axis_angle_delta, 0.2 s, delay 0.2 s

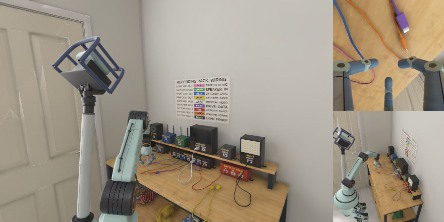R 419 396 46, -4 4 -100, -100 5 4, 45, tips 0 -32 137, 26 15 135, -26 15 135. Base. Camera -325 -543 628, 72 68 -15, 68 -73 -5

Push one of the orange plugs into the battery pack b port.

position: -3.9 2.3 -0.2; rotation: 0.53 0.54 -0.66 6.6; gripper: 3.5; thumb: 0.0 0.6 -0.3; index: -0.4 -0.2 -0.2; middle: 0.4 -0.2 -0.2
